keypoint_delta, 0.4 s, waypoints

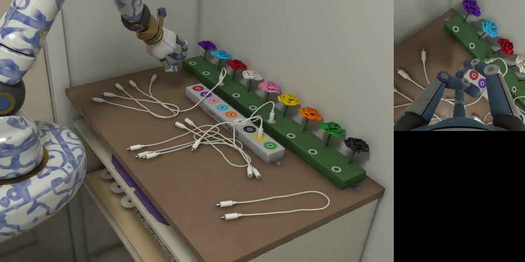R -39 627 1329, 38 72 58, 78 8 -62, 26, tips 0 28 102, 15 9 146, -15 9 147. Base. Camera 1585, 2 55 83, 100 -4 0

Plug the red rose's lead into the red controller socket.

R476510503488481521449518515t500500500i500500500m500500500 B500500500
